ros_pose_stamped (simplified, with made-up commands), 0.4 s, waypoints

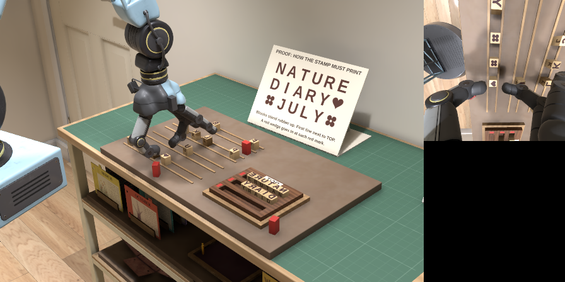R 504 -86 56, 3 -2 -100, 96 -29 4, 28, tips 0 -27 158, 30 123 159, 0 25 160, -30 125 157. Camera -443 -854 695, 74 49 -46, 53 -84 -5
pose: {position: {x: 0.5038, y: -0.0857, z: 0.0562}, orientation: {x: 0.803, y: 0.595, z: 0.008, w: 0.018}}
gripper: {position: 0.0282}
thumb: {thumb_x: 0.0000, thumb_y: -0.0268, thumb_z: 0.1578}
index: {index_x: 0.0303, index_y: 0.1225, index_z: 0.1590}
middle: {middle_x: 0.0000, middle_y: 0.0247, middle_z: 0.1602}
ring: {ring_x: -0.0303, ring_y: 0.1246, ring_z: 0.1570}

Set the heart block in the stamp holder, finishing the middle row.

pose: {position: {x: 0.5026, y: -0.0868, z: 0.0519}, orientation: {x: 0.803, y: 0.595, z: 0.009, w: 0.017}}
gripper: {position: 0.0211}
thumb: {thumb_x: 0.0000, thumb_y: -0.0218, thumb_z: 0.1578}
index: {index_x: 0.0303, index_y: 0.1245, index_z: 0.1570}
middle: {middle_x: 0.0000, middle_y: 0.0197, middle_z: 0.1602}
ring: {ring_x: -0.0303, ring_y: 0.1245, ring_z: 0.1571}
